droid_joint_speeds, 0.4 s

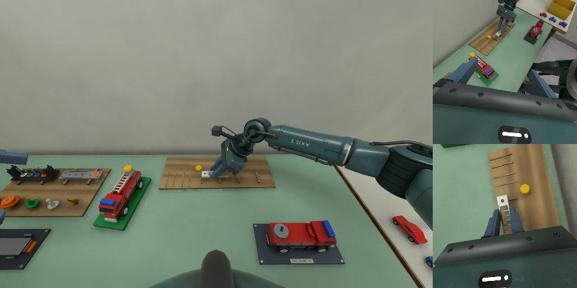R joints 73 27 -86 84 -83 56 -41, 503 7 63, 1 57 -82, 100 1 2, 21. L joints -29 56 65 127 -57 91 -43, 290 335 278, 38 -73 -57, -90 -42 -6, 110. Torso joints 311. Base. Head 0 40. Camera 114 0 509, 77 0 -64, 0 -100 0

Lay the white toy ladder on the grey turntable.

[0.09, 0.63, 0.05, 0.86, -0.02, 0.06, 0.30, 1.00, 0.00, 0.00, 0.00, 0.00, 0.00, 0.00, 0.00, 0.00, 0.000, 0.000, 0.000, 0.000, 0.00, 0.00]
